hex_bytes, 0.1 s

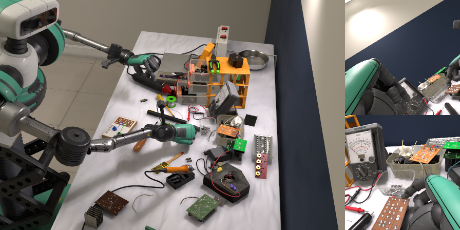R 99 1155 1461, 11 65 75, 99 -7 -8, 42, tips 15 8 124, 15 84 126, 6 45 63, -10 42 56, -22 42 51. L -37 1042 1652, 65 63 -43, -53 77 35, 0, tips 21 -45 80, 17 -48 124, 6 -43 74, -10 -40 66, -22 -38 60. Base. Camera 1181, 2 59 80, 100 -4 0

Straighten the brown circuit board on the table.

8117E980D8388077D2B86800800800800800800800800800800800800800800800800800800800800800FFF800800800800800800800800800800800800800800800800800800
